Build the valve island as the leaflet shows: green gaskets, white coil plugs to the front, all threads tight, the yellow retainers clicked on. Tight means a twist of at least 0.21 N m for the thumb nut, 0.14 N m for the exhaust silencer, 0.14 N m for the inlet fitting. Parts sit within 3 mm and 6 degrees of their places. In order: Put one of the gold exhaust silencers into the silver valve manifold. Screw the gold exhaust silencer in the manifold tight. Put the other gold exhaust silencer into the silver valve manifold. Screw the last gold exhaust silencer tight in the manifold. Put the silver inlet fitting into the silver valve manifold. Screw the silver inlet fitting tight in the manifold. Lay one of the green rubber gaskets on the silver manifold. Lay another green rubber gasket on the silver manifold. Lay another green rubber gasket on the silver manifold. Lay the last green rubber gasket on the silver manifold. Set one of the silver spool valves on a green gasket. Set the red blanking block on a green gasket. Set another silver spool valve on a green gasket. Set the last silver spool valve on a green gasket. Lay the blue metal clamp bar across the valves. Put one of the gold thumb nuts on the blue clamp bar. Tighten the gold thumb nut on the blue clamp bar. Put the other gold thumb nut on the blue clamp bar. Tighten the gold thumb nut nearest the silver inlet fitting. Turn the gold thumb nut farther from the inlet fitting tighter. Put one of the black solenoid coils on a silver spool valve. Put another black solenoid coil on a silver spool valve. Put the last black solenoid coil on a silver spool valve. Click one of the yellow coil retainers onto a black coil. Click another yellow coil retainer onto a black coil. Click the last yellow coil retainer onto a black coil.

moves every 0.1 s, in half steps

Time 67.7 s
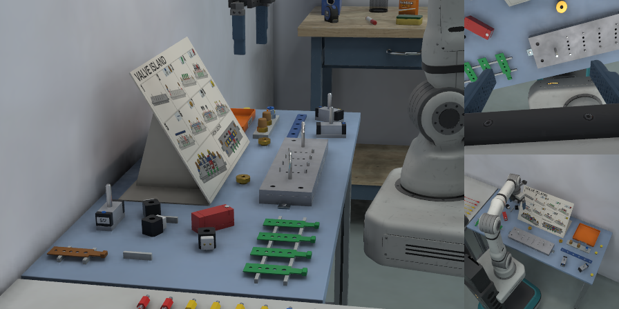C517 R510559623500600500537500593110e603492623

hold
B499500495
B498500484
B497500474
B497500472
hold
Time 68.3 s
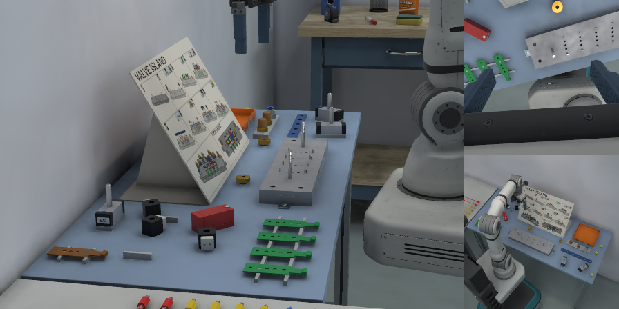C517 R512559626500600500540500592110e604492623

hold
hold
hold
hold
hold
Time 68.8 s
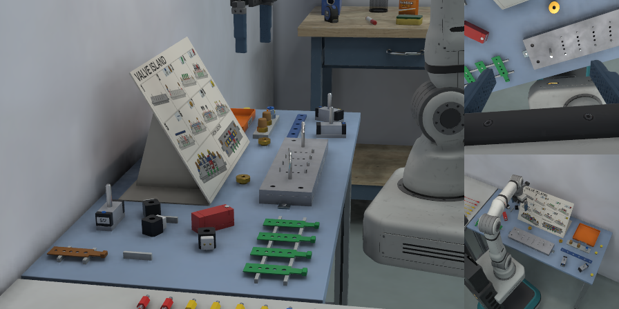C517 R512559627500600500541500591110e604492623

hold
R503500533500494500460 B500500500
R505500566500486500460
R507502602500478500460
R508506617500474500460
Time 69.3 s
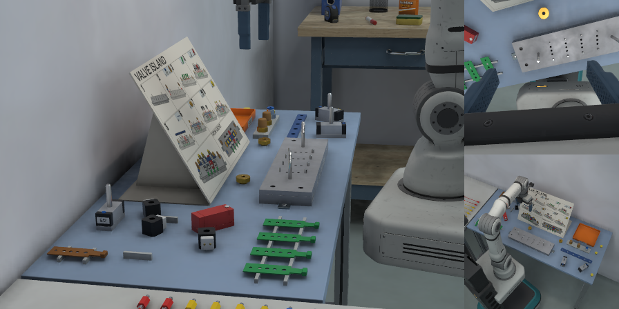C517 R513559639500600500533501594097e604492623

R508510630500474500460
R509514634502472499460
R508518637503472500462
R510524636503472500500
R510528633503472500500
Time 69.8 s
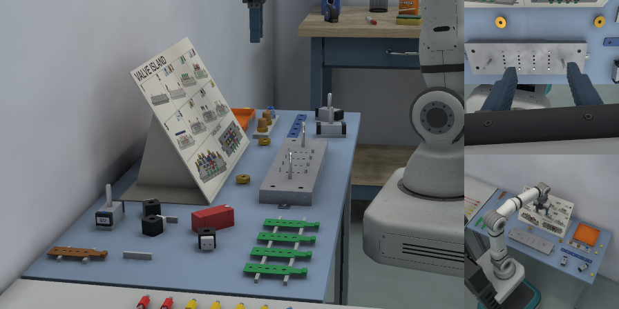C517 R515563672499600499510501600052e596492628

R509536631502472499500
R508544630502472499500
R508554627502474499500
R508566620503474500500
R507576612501476502500
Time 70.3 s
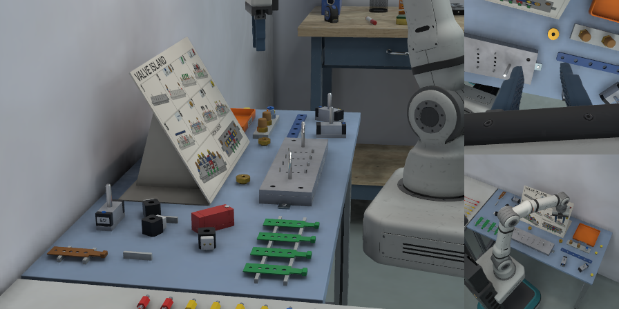C517 R517575704500600499486501599041e583496643

R507590602501478502500
R505600592503482500500
R504612572502484499500
R504614555502488499500
R502608536501492502500
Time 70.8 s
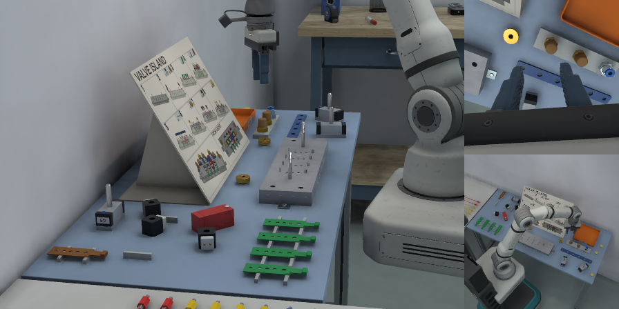C517 R519600725500600499471501596041e573505660

R501596522501496502500
R500578510
R499560506502498499500
R500534500
hold
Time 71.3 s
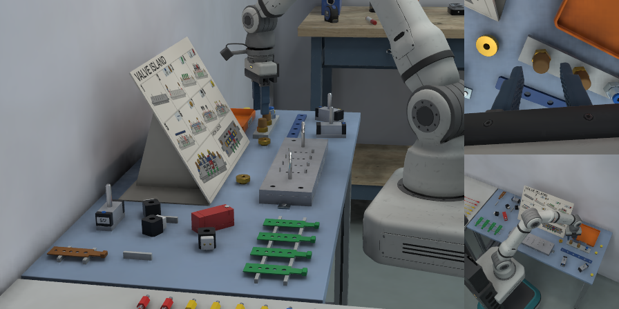C517 R519619728500600500469501595041e568510668

R500500500
hold
hold
R503508500
R506520501501502502500
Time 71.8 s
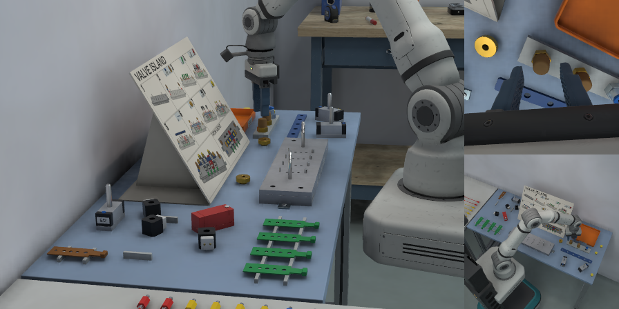C517 R519620728500600500469500595041e568510668

R504542499
R502556499
R500548500
R500528500
hold
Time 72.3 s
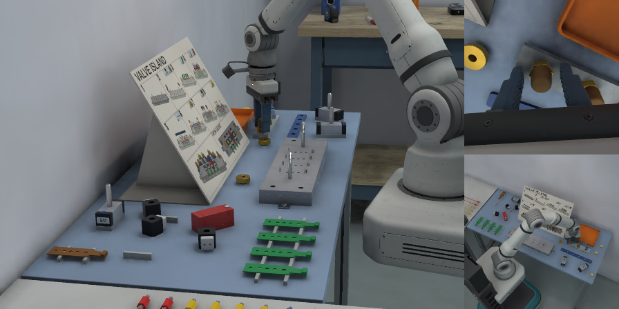C517 R519630728500600500469500595041e565513671

R500504500500500500460
R500502500500500500460
R500502500500500500460
hold
hold
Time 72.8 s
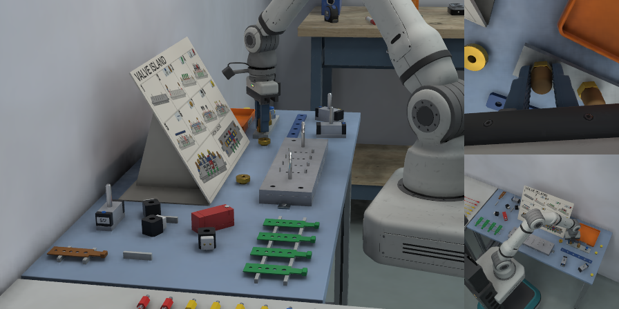C517 R519630728500600500469500595023e565514671

hold
R500496500
R500476500
R500452497500496500500
R501430482500486500500
R500420460500472500500
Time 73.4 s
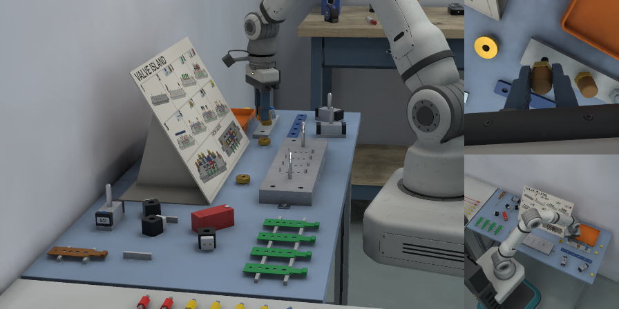C517 R519620726500600500463500593023e568510668

R500424427500452500500
R501438402500434500500
R503458388499424498500
R502472383499420498500
R502482383497420500500
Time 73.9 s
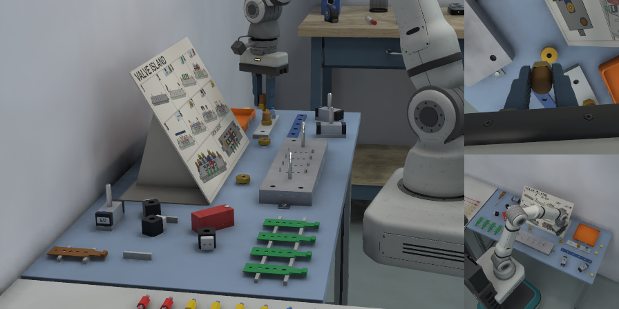C517 R520608700500600501417500556023e577500649

R501488382498420501500
R500494384498420501500
R499498383499420498500
R500498384499420498500
R501498382500420500500
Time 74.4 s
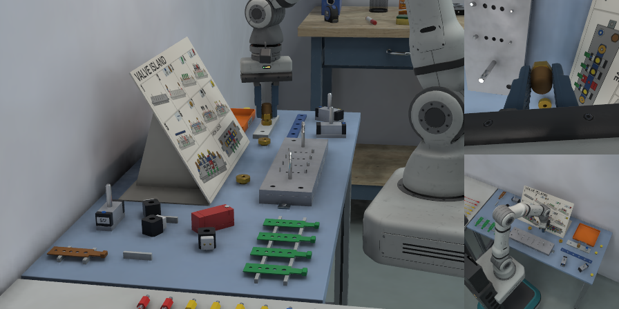C517 R520607671500600501401500489023e585494635

R502500383498420501500
R501500382497420500500
R499500383497420500500
R499500383497420500500
R500500384498420501500
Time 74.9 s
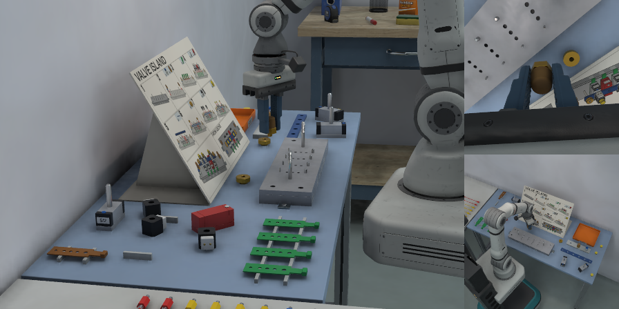C517 R520607641500600501431500427023e592492626

R500502384498420501500
R501504386500422500500
R500512394499428498500
R498530418497446500500
R499550448497466500500
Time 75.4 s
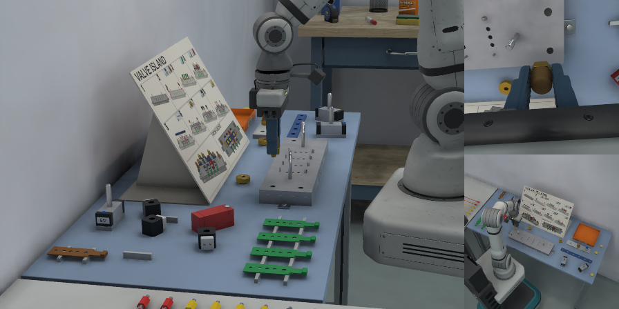C517 R520611616500600501483500401023e593492622

R499556476497484500500
R498550491
R499530498
hold
hold
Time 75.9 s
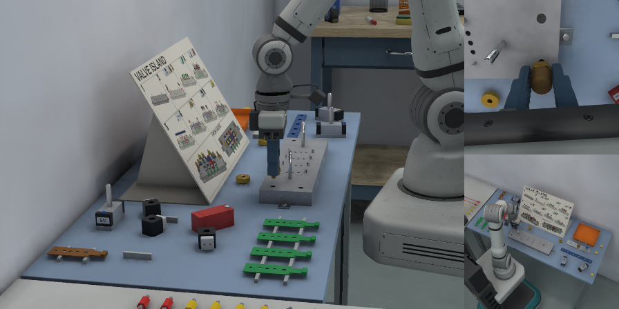C517 R520619614500600500487500401023e585494621

hold
hold
R497508500
R496518501
R496520501502498499500
R500514500
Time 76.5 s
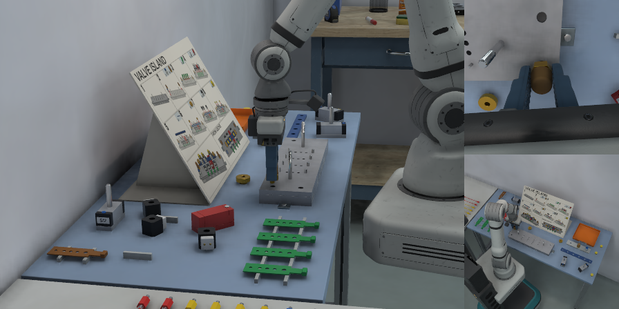C517 R520622615500600500488500401023e582494621

R500510500501500502500
R500508500
R500508500
R500508500
R500508500
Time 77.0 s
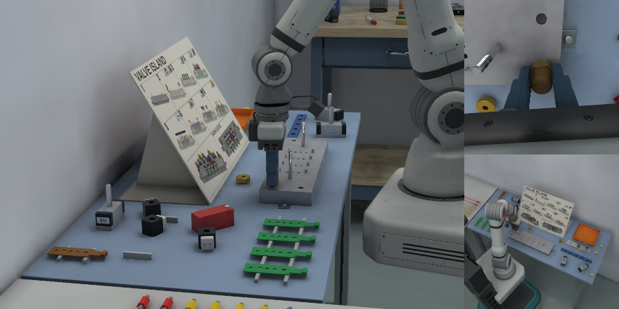C517 R520625615500600501488500401023e580495620

R500506500
hold
hold
R500502500500546500500
R500502500500592500500
R500502500500618500500
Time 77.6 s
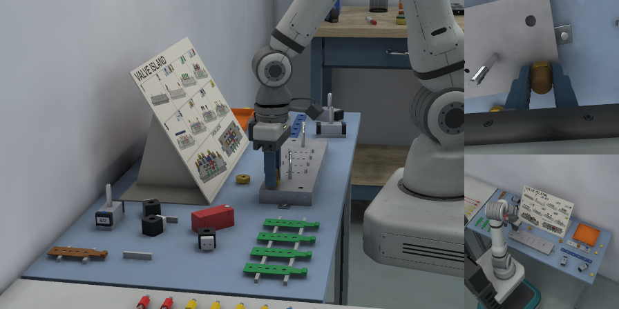C517 R520625615500600500459500409023e579495620

R500502500500620500500
R498502501500622500500
R498502501501622502500
R498502501501622502500
R500502500501620502500
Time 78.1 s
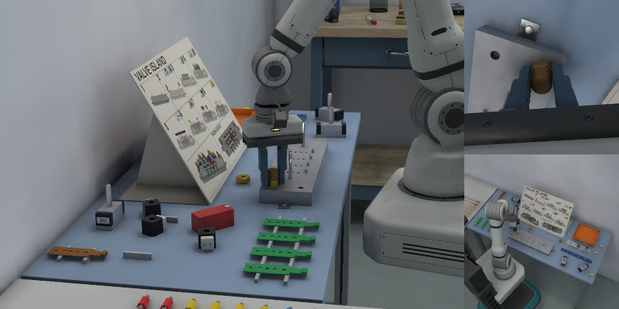C517 R520625615500600500401500490023e579495620

R500502500501620502500
R500502500501622502500
R500502500501622502500
R500502500501622502500
R500502500501620502500
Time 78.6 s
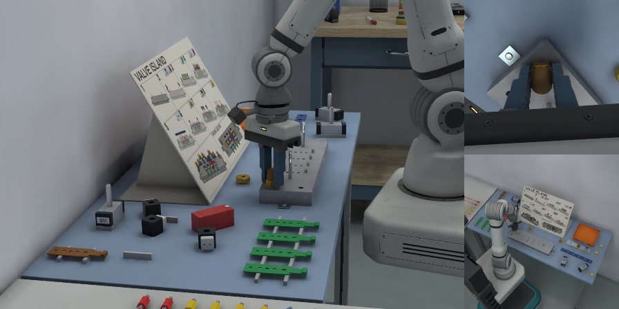C517 R520625615500600500441500581023e579495620

R500502500501620502500
R500502500501620502500
R500502500501622502500
R500502500501622502500
R500502500500622500500
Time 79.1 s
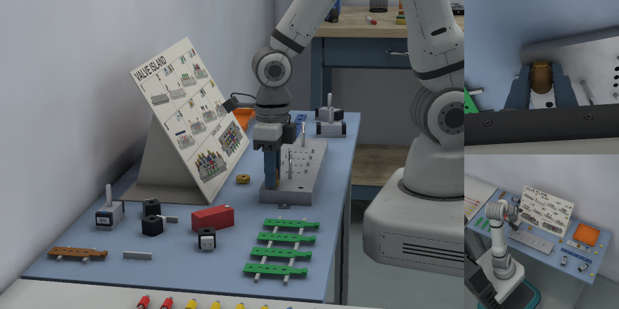C517 R520625615500600500541500591023e579495620

R500502500500620500500
R500502500502620499500
R500502500502622499500
R500502500501622502500
R500502500501620502500
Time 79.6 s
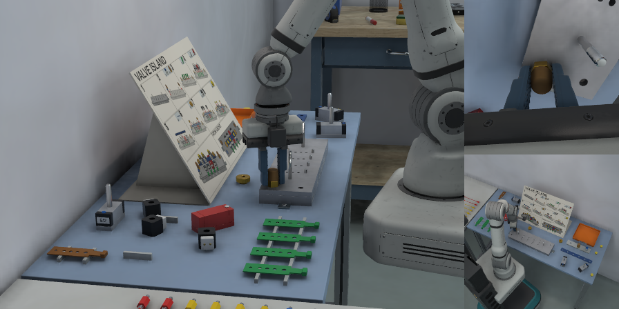C517 R520625615500600500599500510023e579495620

R500502500500620500500
R500502500500620500500
R500502500500620500500
R500502500500620500500
R500502500500612500500
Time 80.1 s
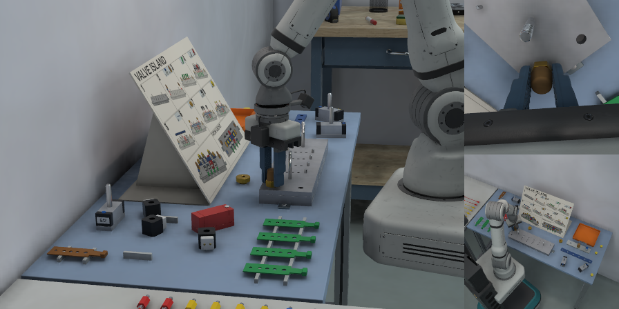C517 R520625615500600500559500419023e579495620

R500502500500574500500
R500502500502532499500
hold
hold
hold
R500502500500498500511
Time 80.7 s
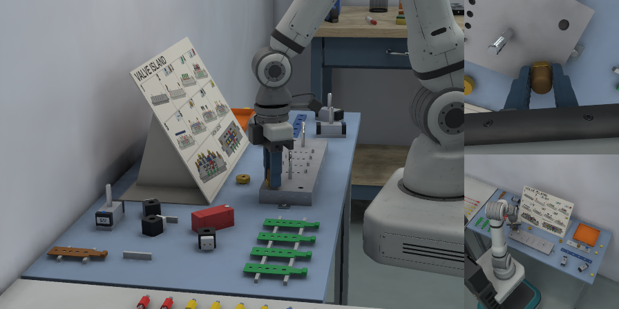C517 R520625615500600500529500404023e579495620

hold
hold
hold
R500498500500474500500
R500498500500428500500
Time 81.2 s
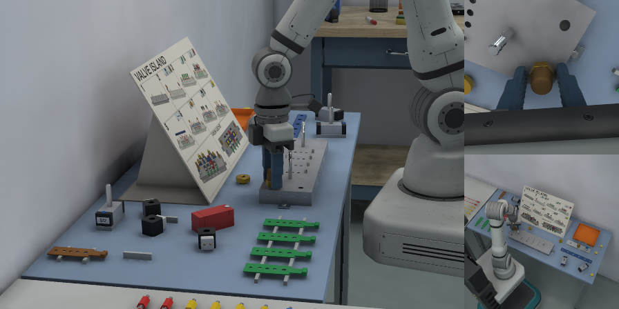C517 R520625615500600500535500406034e579495620

R500500500500392500500
R500500500500378500500
R500500500500376500500
R500500500500376500500
R500500500502374499500
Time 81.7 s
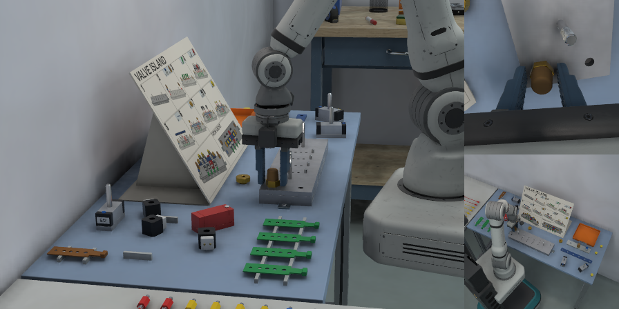C517 R520625615499600500598501480034e579495620

R500500500502374499500
R500500500499376498500
R500500500499376498500
R500500500500376500500
R500500500500376500500
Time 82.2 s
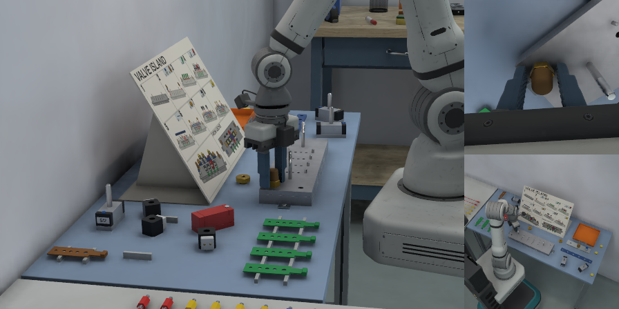C517 R520626614500600500562500578034e579495620

R500500500500376500500
R500500500499376498500
R500500500500374500500
R500498500500374500500
R500498500502376499500
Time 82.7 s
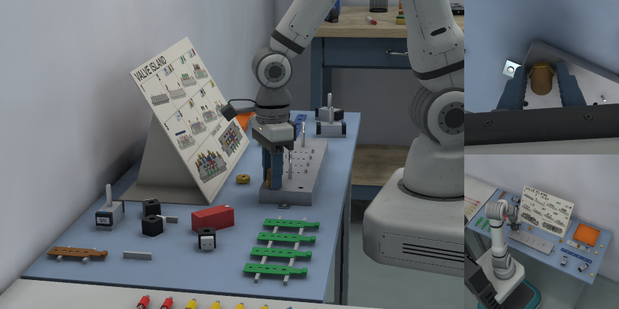C517 R520625615500600500459500591034e579495620

R500500500502376499500
R500500500500376500500
R501500502500376500500
R501500502500376500500
R500500500500374500500
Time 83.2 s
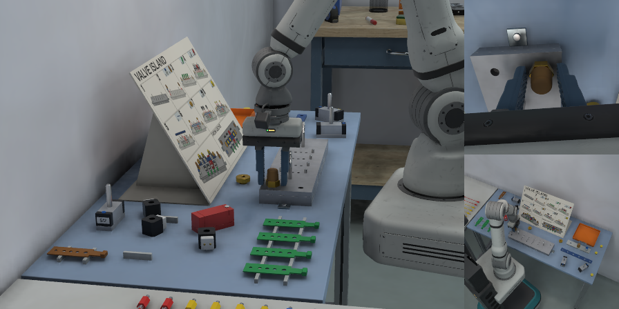C517 R520625615500600500400500507034e579495620

R500500500499374498500
R500500500500376500500
R500500500500402500466
R500498500500448500500
hold
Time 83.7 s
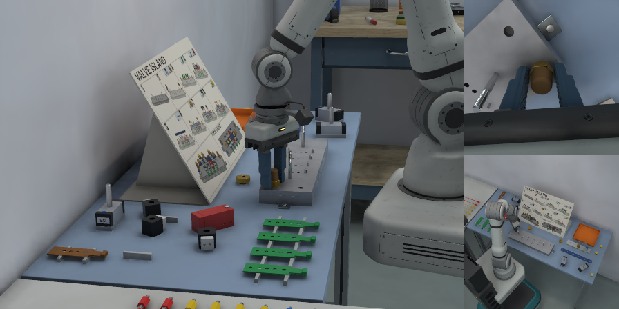C517 R520625615500600500432500427025e579495620

R500500500
hold
hold
R500500500500526500500
R500500500500572500500
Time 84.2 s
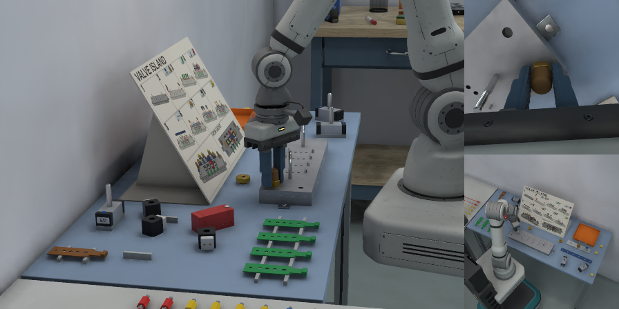C517 R520625615500600500424500435023e579495620

R500500500500608500500
R500500500500622500500
R500500500500624500500
R500500500501626502500
R500500500501626502500
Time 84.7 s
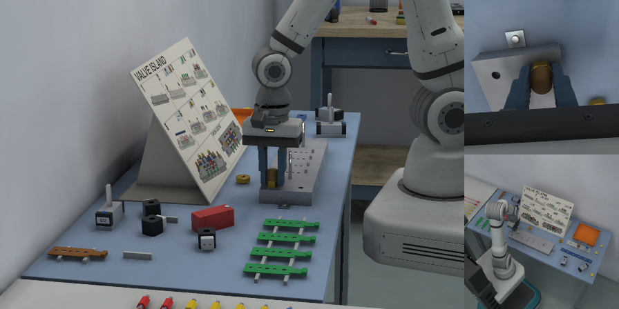C517 R520625615500600500407500536023e579495620

R500500500500624500500
R500500500501624502500
R500500500501624502500
R500500500500626500500
R498500501501626502500
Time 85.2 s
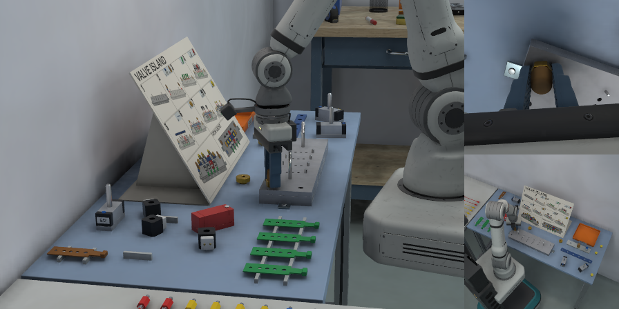C517 R520625615500600500489500599023e579495620

R498500501501624502500
R498500501500624500500
R498500501501624502500
R498500501503624500500
R498500501500624500500
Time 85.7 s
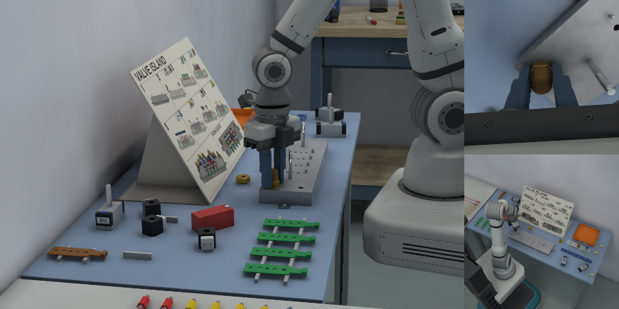C517 R520626614500600500583500556023e579495620

R498500501501626502500
R498500501503626500500
R498500501500624500500
R498500501500624500500
R498500501501624502500
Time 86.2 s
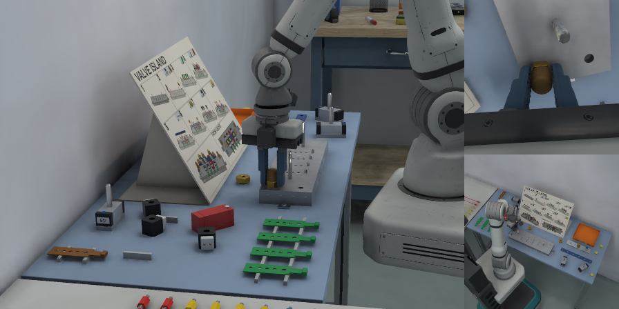C517 R520626614500600500588500452023e579495620

R500500500501624502500
R500500500500624500500
R500500500500598500500
R500500500502552499500
R500500500502516499500
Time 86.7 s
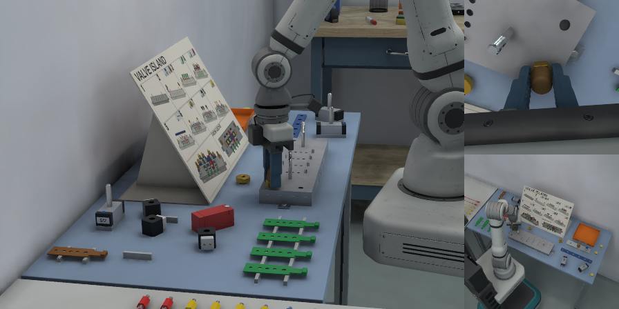C517 R520626615500600500530500405023e579495620

hold
hold
R500500500500500500511
hold
hold
hold
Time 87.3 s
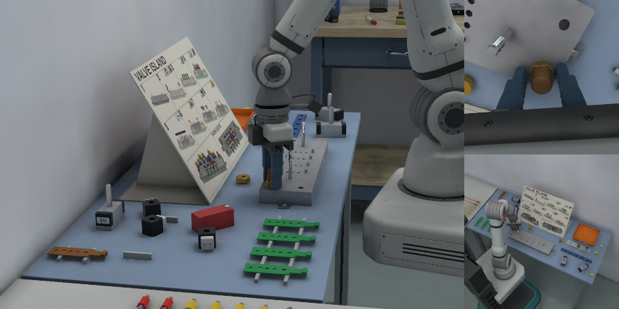C517 R520626615500600500529500404034e579495620

R500500500502492499500
R500500500500452500500
R500500500500406500500
R501498502500380500500
R500498500500376500500
